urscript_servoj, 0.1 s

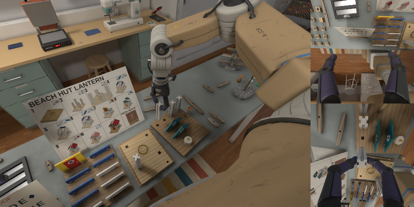R joints 100 39 -122 90 -64 8 -42, 415 -340 161, 0 0 -100, -100 -4 0, 15, tips 0 -17 145, 0 15 146. L joints 121 31 -101 115 -83 26 -97, 345 222 345, 0 0 -100, 0 -100 0, 126, tips 0 75 146, 0 -74 147. Torso joints 605. Base. Head -38 48. Camera 78 -49 676, 52 -41 -75, -62 -79 0
servoj([1.7520, 0.6840, -2.1309, 1.5768, -1.1233, 0.1325, -0.7303]) # right
rq_move(225) # right
set_thumb([0.000, -0.017, 0.145]) # right
set_index([0.000, 0.015, 0.146]) # right
servoj([2.1168, 0.5487, -1.7700, 2.0127, -1.4570, 0.4460, -1.6984]) # left
rq_move(0) # left
set_thumb([0.000, 0.075, 0.146]) # left
set_index([0.000, -0.074, 0.147]) # left
set_torso([0.605])
set_base([0.000, 0.000, 0.0000])
set_head([-0.6648, 0.8402])

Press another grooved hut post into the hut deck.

servoj([1.7139, 0.5647, -2.0697, 1.5906, -1.1528, 0.1181, -0.5609]) # right
rq_move(255) # right
set_thumb([0.000, -0.006, 0.141]) # right
set_index([0.000, -0.002, 0.139]) # right
set_base([0.000, 0.000, -0.0002])
